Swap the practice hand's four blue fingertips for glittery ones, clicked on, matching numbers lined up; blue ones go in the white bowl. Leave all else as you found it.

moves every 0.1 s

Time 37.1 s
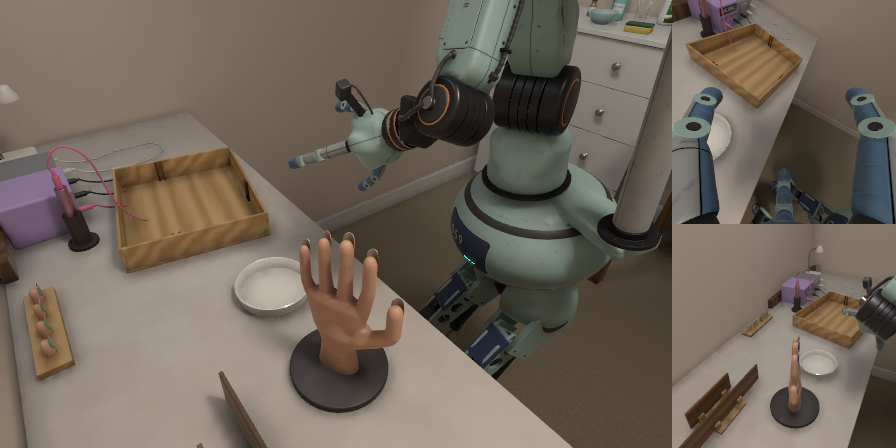C536 R500584417442552563577509563142t500418647i571541647m429541647e564480420

hold
R499496500
R499489500e501490500
R499480500e500480498
R498475499500500501500e500474497
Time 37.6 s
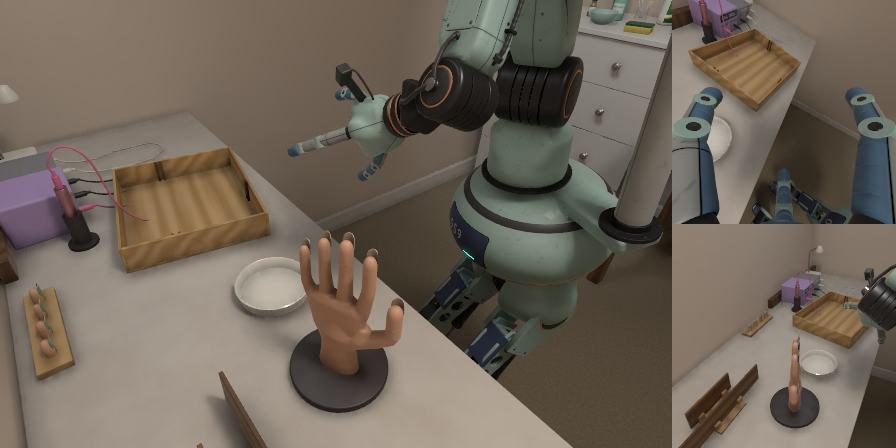C536 R500577417442552563577509563142t500418647i571541647m429541647e565476420

R498477499e500475497
R500480500e499476495
R502489501500500499500e495479490
R502498501e495489492
R501502500e498497496
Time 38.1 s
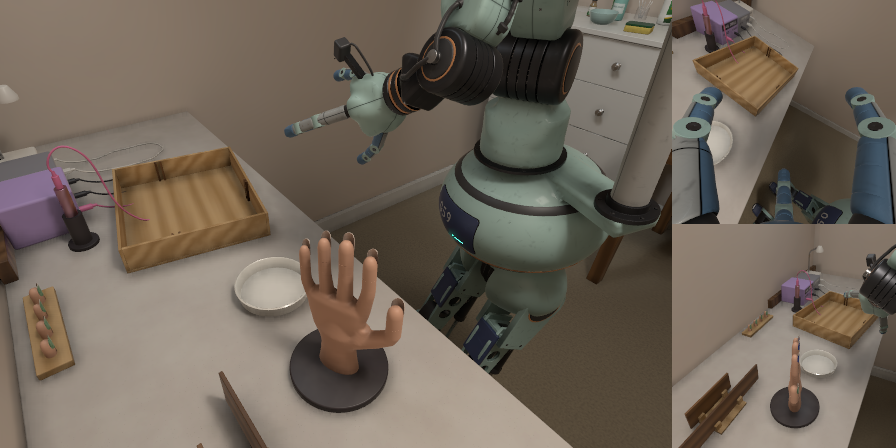C536 R500571417442552563577509564142t500418647i571541647m429541647e563465417

hold
hold
hold
hold
B502497502
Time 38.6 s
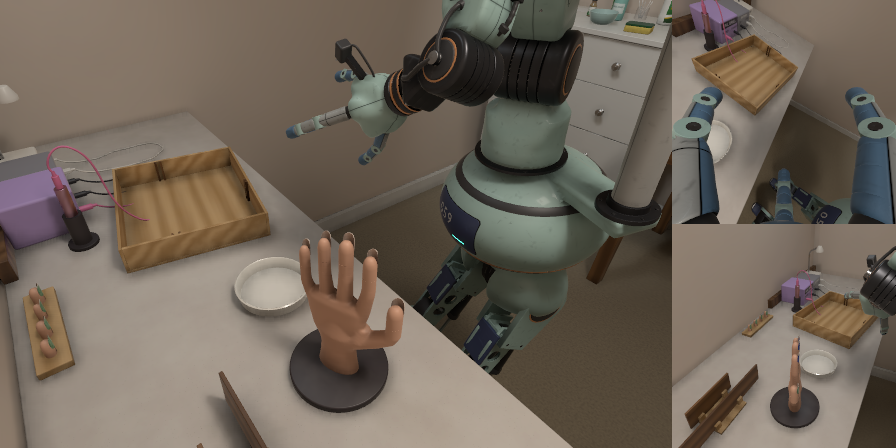C536 R500571417442552563577509564142t500418647i571541647m429541647e564465417

B504493505
B506488508
B508484511
B510480514
B512477517
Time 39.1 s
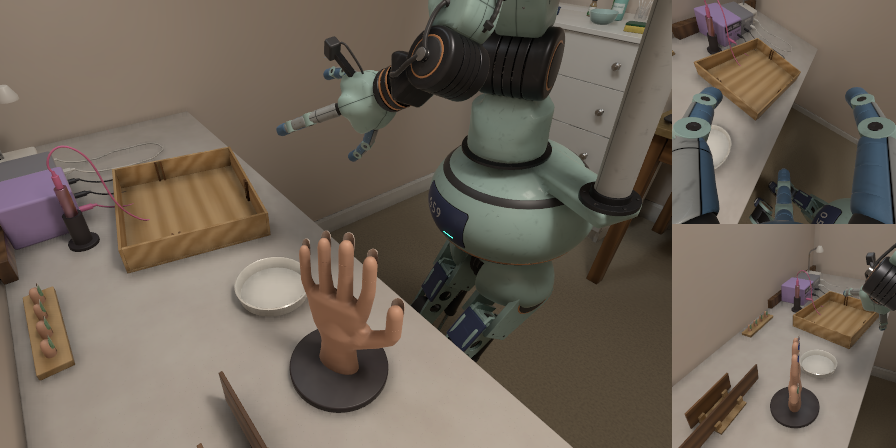C536 R495570420440552560574509567142t500418647i571541647m429541647e559465422

B514474519
B515471521
B517468523
B518466524
B519464526
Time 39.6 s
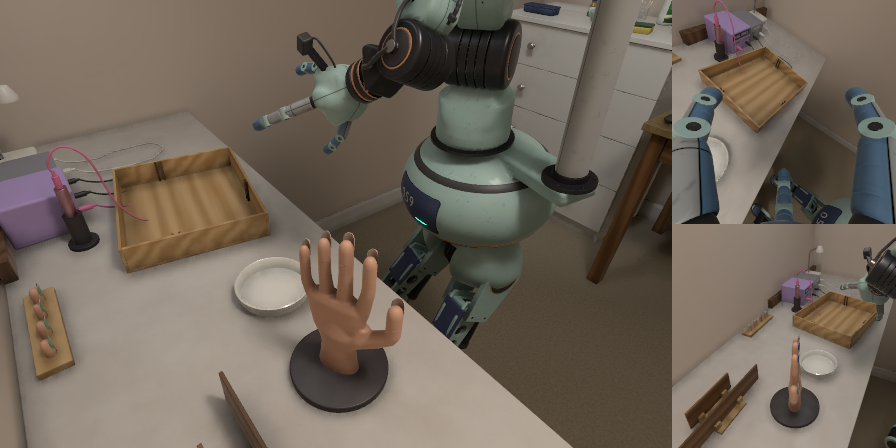C536 R483570426435552555568509573142t500418647i571541647m429541647e547465433

B519463526
B520463527
B520463527
B520463527
B519463526
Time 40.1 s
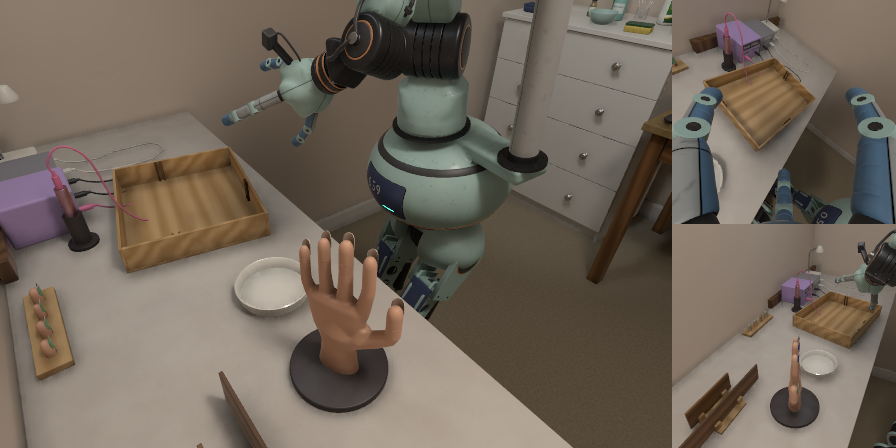C536 R469570433430552548561509579142t500418647i571541647m429541647e532465446

B519464525
B518466524
B516469522
B514472520
B513475518
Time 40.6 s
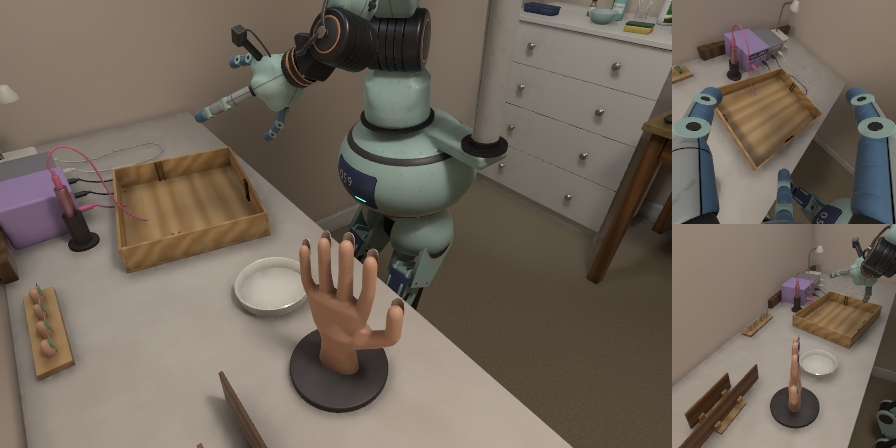C536 R456570437426552542554509584142t500418647i571541647m429541647e517465456

B512478516
B510482513
B507486510
B505490507
B503494504
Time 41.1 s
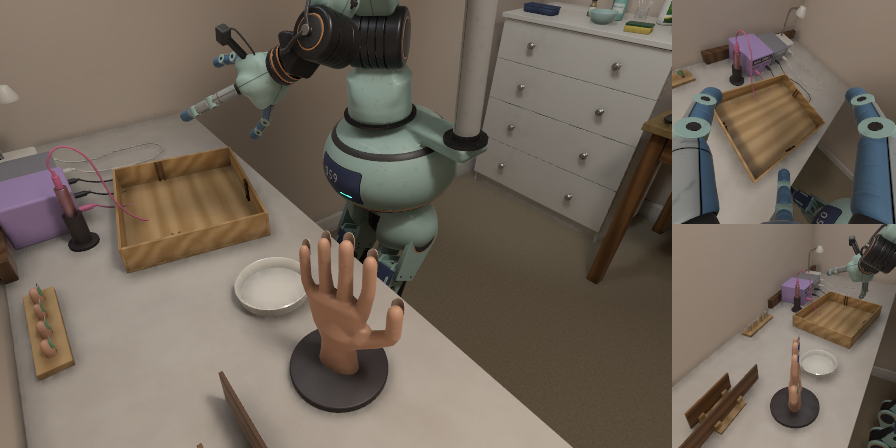C536 R449570439424552539550509586142t500418647i571541647m429541647e509465460

hold
hold
hold
hold
hold
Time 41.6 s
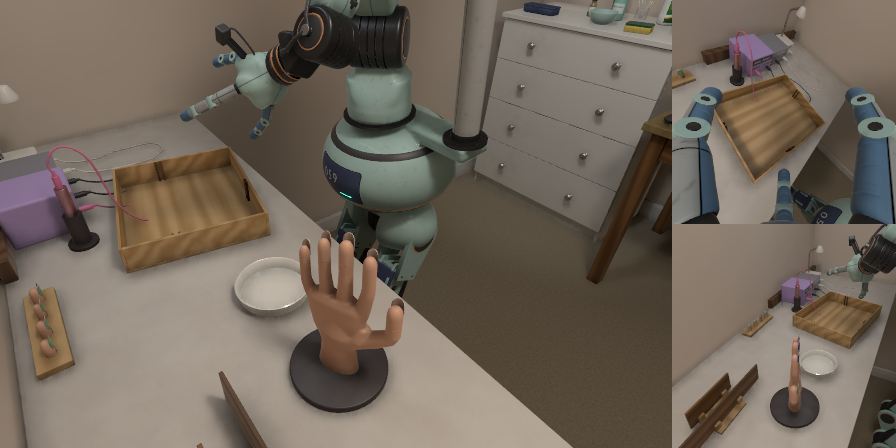C536 R449570438424552539550509586142t500418647i571541647m429541647e509465461

R504499493494502499500t500503500i497498500m503498500
R509497486488504497500t500512500i490494500m510494500
R512495482484506496500i490494500m510494500
R514495479482508495500t500510499i491495499m509495499
R515496476481509494500t500506500i491495500m509495500
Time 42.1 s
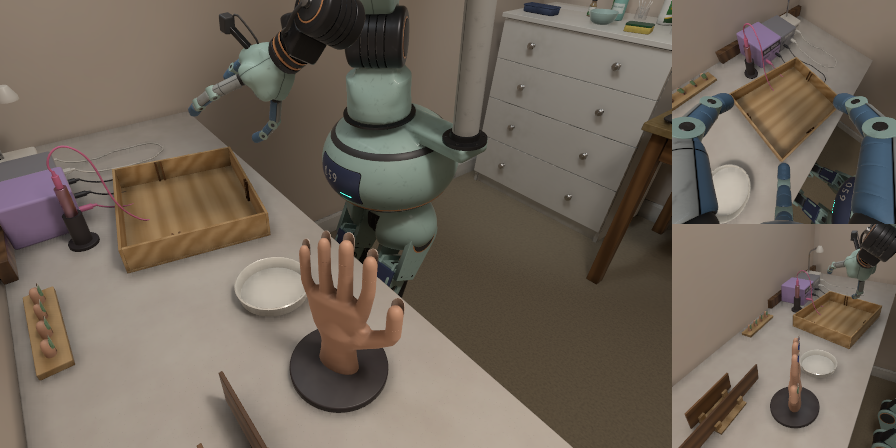C536 R455569430431565531560527576119t500432647i558534647m442534647e511464466

R516495474479510494500t500505500i490495500m510495500
R516495473479511493500t500505500i490494500m510494500
R517495474479512492500t500507500i490494500m510494500
R517495474480513492500t500508500i490494500m510494500
R517495473481513492500t500508500i490494500m510494500
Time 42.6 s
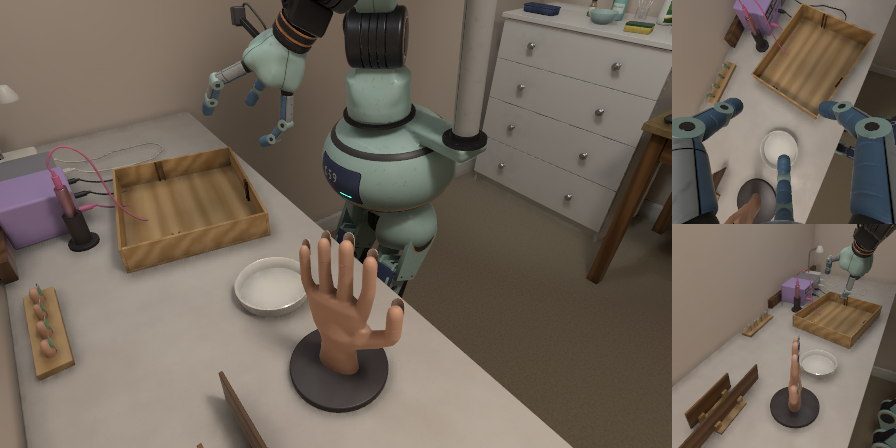C536 R465567415446582517578542546089t500442647i543525647m457525647e513462471

R516496473482513491500t500508500i490494500m510494500
R517496472482514490500t500509500i490494500m510494500
R517496473483515490500t500509500i489494500m511494500
R517496473483516490500t500511500i489494500m511494500
R517496472484516489500t500512500i489494500m511494500
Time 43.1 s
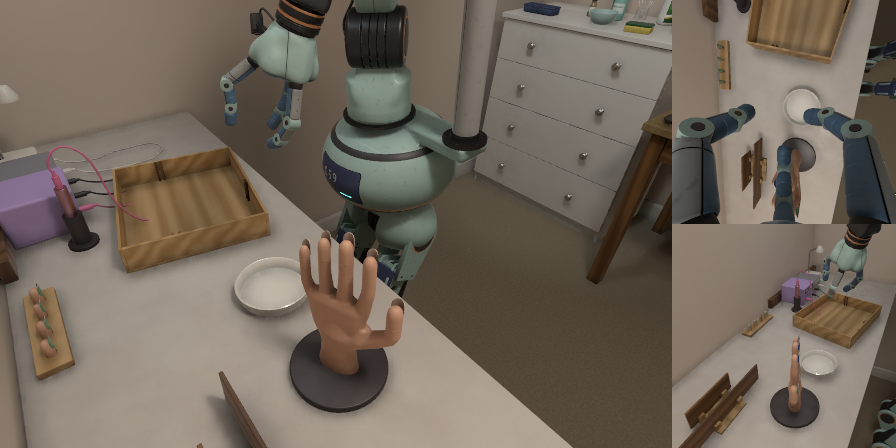C536 R474565399463593501593537508055t500457647i528516647m472516647e513462472

R518497471485517488500t500512500i489494500m511494500
R518498471487517488500t500512500i495497500m505497500
R518498471488517488500t500513500i496497500m504497500
R518498471489518487500t500507500i498499499m502499499
R518498470490518487500t500508497i486492494m514492494
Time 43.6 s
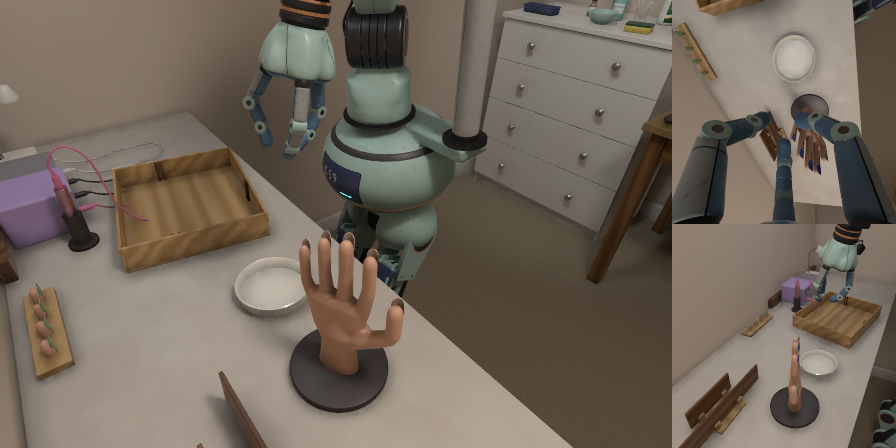C536 R484564382482598488595514470031t500474647i519511646m481511646e512463467

R519499469491519487500t500504500i499500500m501500500
R520500469493520487500t500510496i489494495m511494495
R520502468496521488500t500501501i506503502m494503502
R520504467500521490500i505503502m495503502
R520506467504520492500
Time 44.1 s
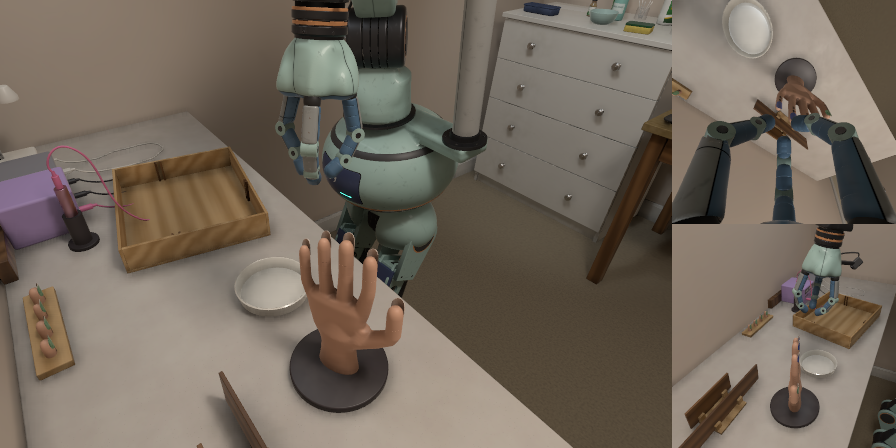C536 R495564365496599485577493436024t500479646i517510646m483510646e510467455

R520507468506519494500
R518507471507518496500
R516507475507516497500
R512506481506513498500
R508505486505510499500
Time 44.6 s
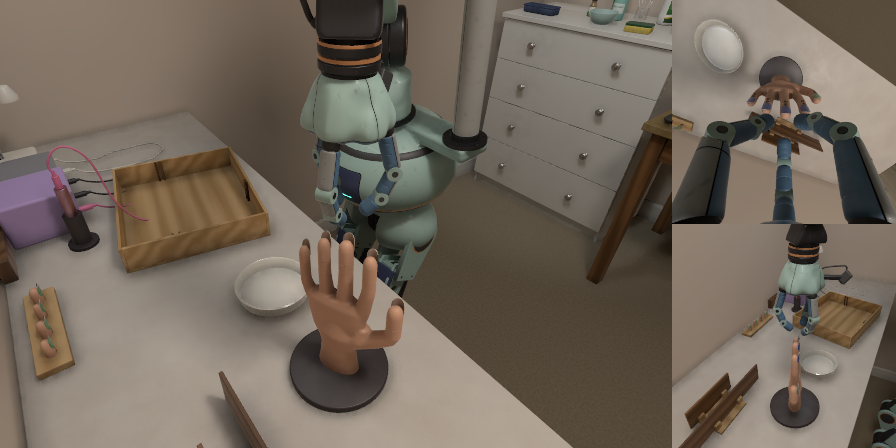C536 R503568352500600499554499416027t500478646i518511646m482511647e511476435

R505502492
hold
hold
R499500501500500500500
hold
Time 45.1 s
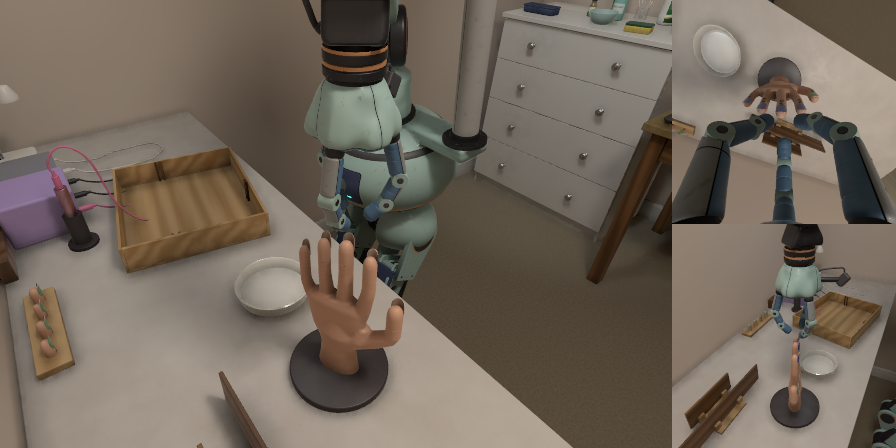C536 R504568350500600500552500414027t500478646i518511647m482511647e511478432

hold
hold
R497511499
R495521498500501500500
R496524498
R499523499t500504500i496497500m504497500
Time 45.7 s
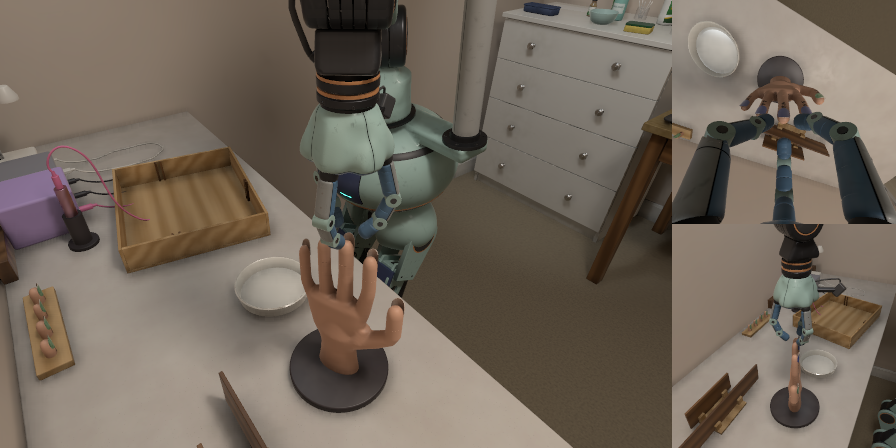C536 R503575350500600500551500414027t500478646i518511647m482511647e511480430

R500520500
R500516500t500504500i496497500m504497500
R500510500t500504500i495498500m505498500
Rt500504500i500501500m505498500
Rt500499500m505498500
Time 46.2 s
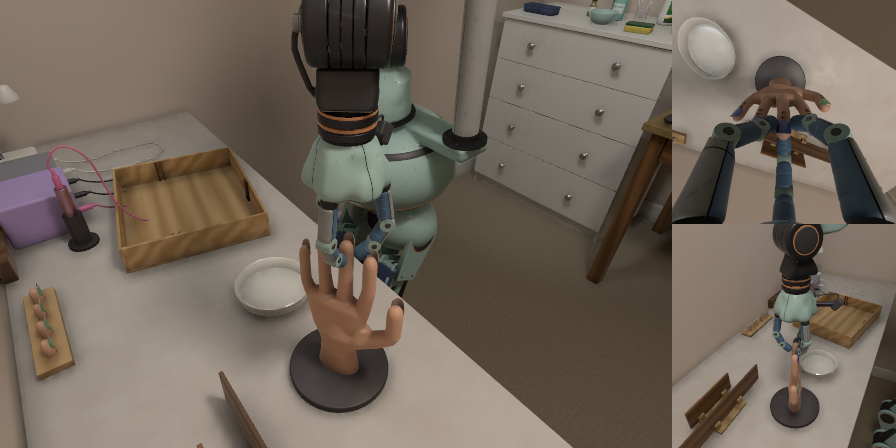C536 R503582350500600500551500414016t500484647i514508647m487508647e510482428

Rt500504498i494496497m505497497
Rt500512494i483490491m514491491
Rt500519490i475486484m522487484
Rt500515492i481489488m517490488
Ri482489489m517490489
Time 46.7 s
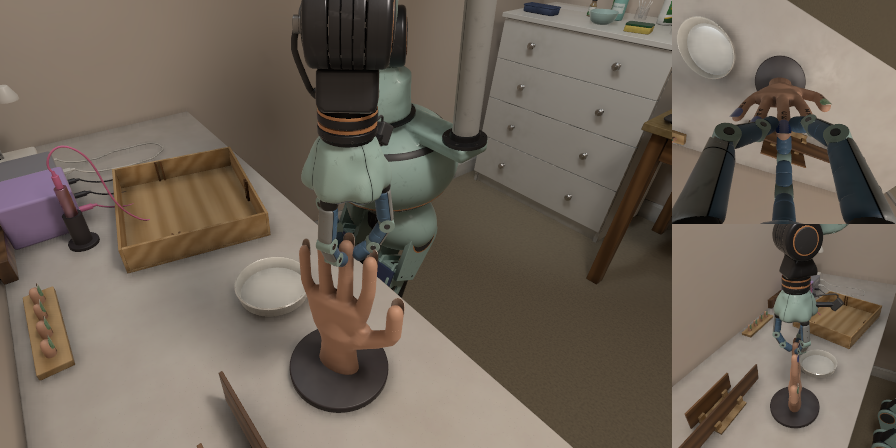C536 R503582350500600500551500414012t500485646i513508646m489506646e510482428

R500499500t500517491i478486486m520488486
R500495500t500514493i482488489m517490489
R500490500
R500484500t500517491i479487486m519489487
R500479501t500519490i477485484m521488485
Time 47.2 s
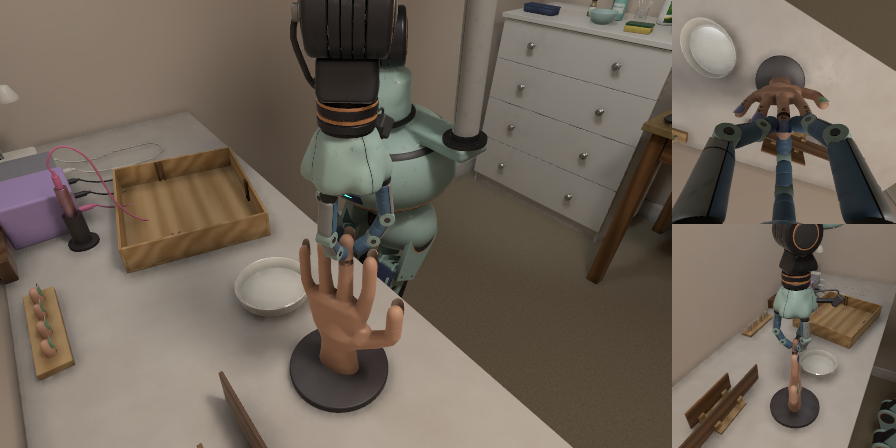C536 R503579350500600500551500414012t500485646i513507646m489506646e510481429

R501476505498501500500t500517491i479486486m519489487
R503474512496501501500t500514493i482488489m516490490
R505488530491502501500
R506507546487503501500
R499522550488504501500t500516492i481487487m517490488
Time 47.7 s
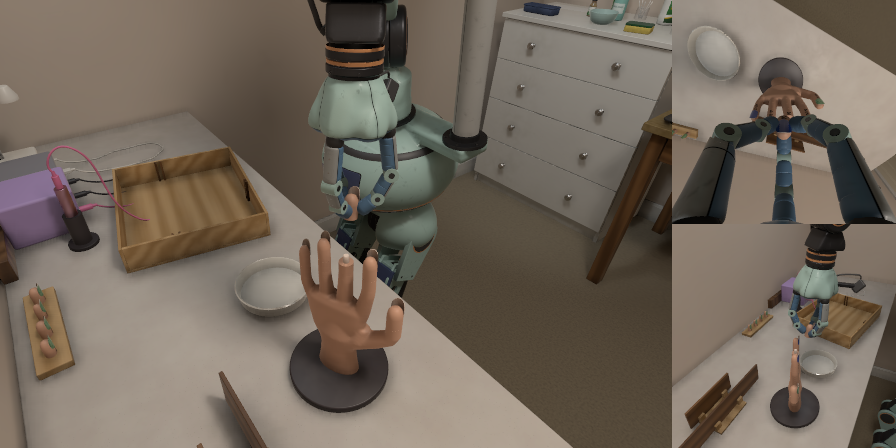C536 R505572361498599487548490413012t500485646i513508646m489506646e512470446

R491531546491505501500t500518491i479485485m520488486
R484536539495505501500t500520489i476484482m522487484
R481537536497505501500i475483481m523487483
R478539535498505502500
R476538532499504502500
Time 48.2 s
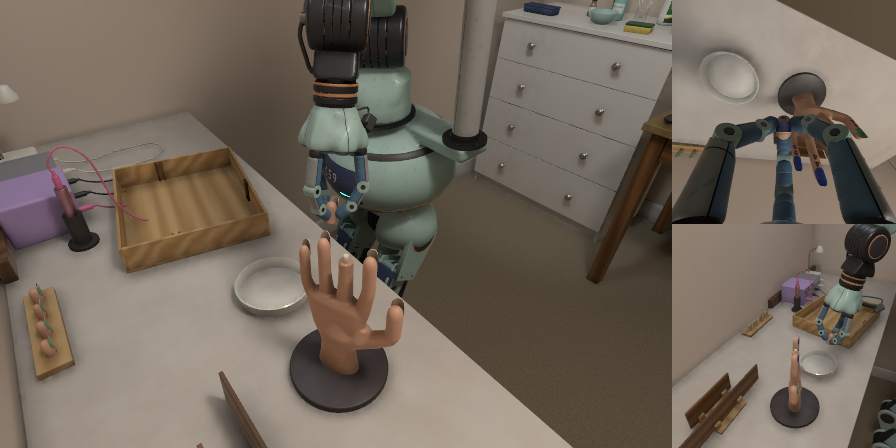C536 R497591382494597477541481411012t500485646i513507646m490506645e510467456

R472539529501504501500
R468539524502504500500
R465536517504504500500
R465532511505503500500
R471525506505503500500
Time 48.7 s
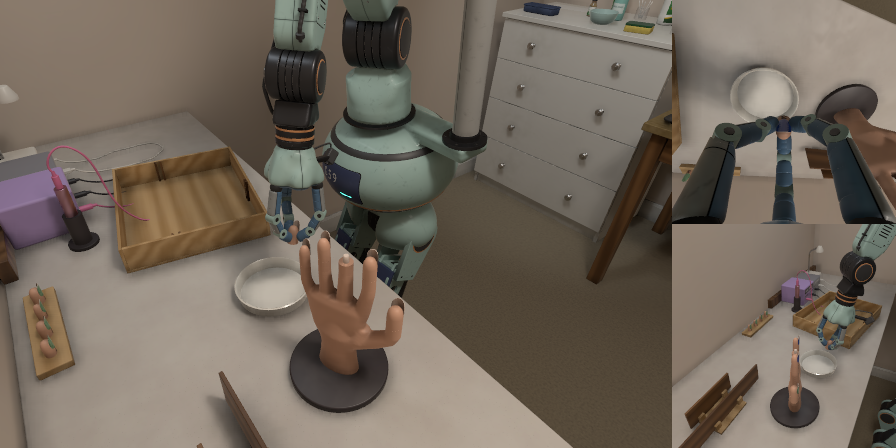C536 R480611394493598481534485407012t500485646i513507646m490506645e499473445

R479517504504502500500t500521488m522487484
R489508501
Rt500515492i482486488m515490490
Ri483486489m514491491
R500499500i483486488
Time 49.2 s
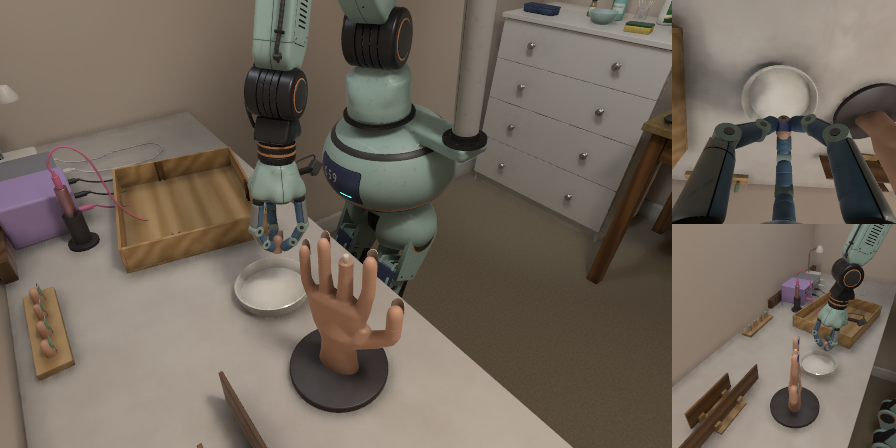C536 R474616395493599485533488406012t500485646i513507646m490506645e495477441

hold
hold
hold
R490509498503500499500
R480519495506500498500
R475527494507500497500
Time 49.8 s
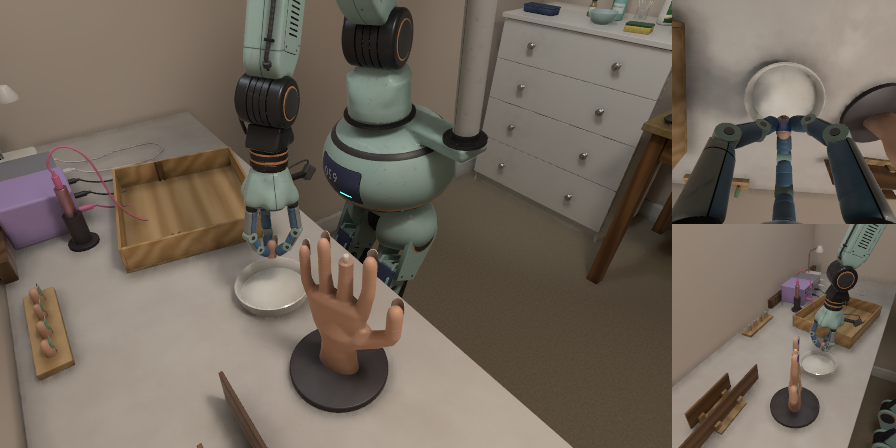C536 R470620395494599489533492406012t500485646i513507646m490506645e491480438

R477529495506500497500
R485528498
R494526499501500500500t501515492
R498523499t501517491i480484486m516489489
R500519500t501512494i487489491m511493493
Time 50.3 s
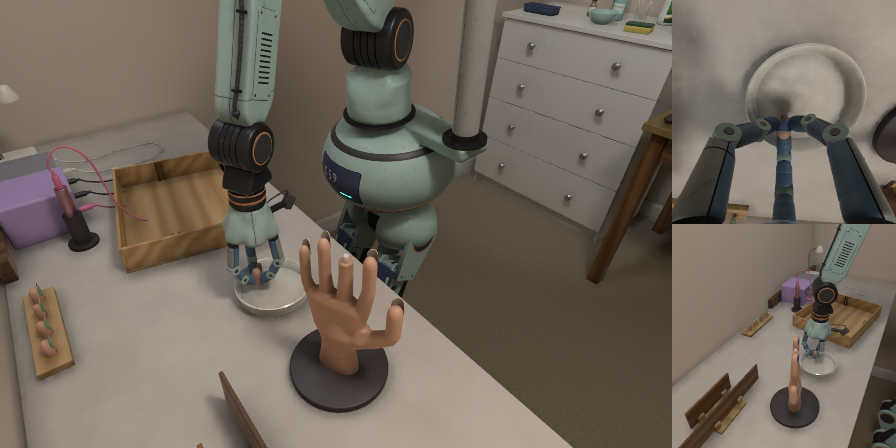C536 R463634393497600495533496406012t500484646i513507646m490506645e483492428

R500511500t500504498i495496497m504498498
Rt500499500i501501500m499501500
Rt500497500i503502500m497502500
Rt500495500i504502500m496502500
R500501500t500493500i506503500m492504500
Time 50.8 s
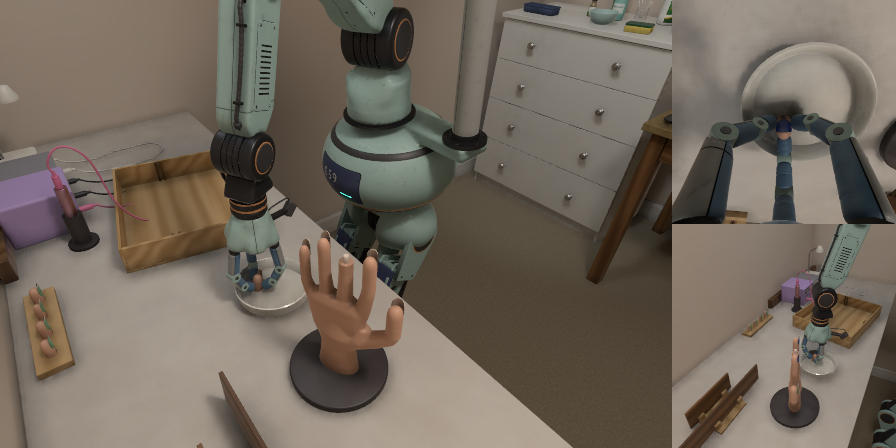C536 R463637393497600495532496405019t500481646i516509647m487508646e482494427

Rt500496500i504503500
Ri502502500
Rm498501501
hold
hold
R500487500
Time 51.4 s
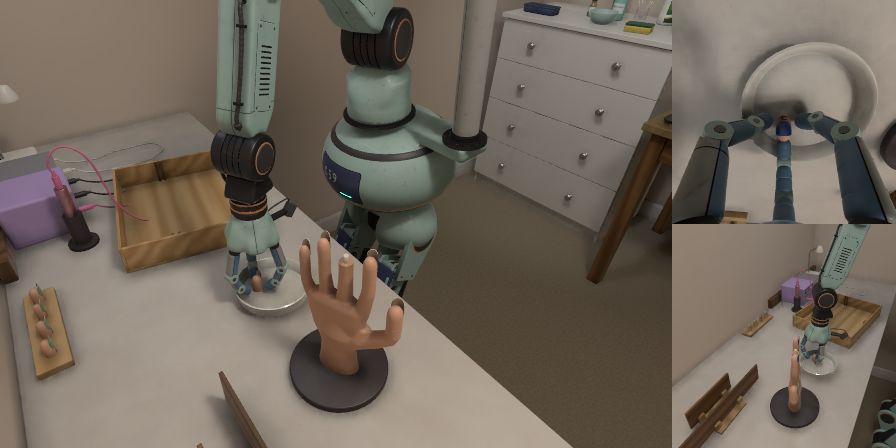C536 R463637393497600495532496405030t500477646i520511647m480511647e482495427

R498474500
R490468498499501501500
R480469495497502503500
R465477491494503505500
R454485488493504506500
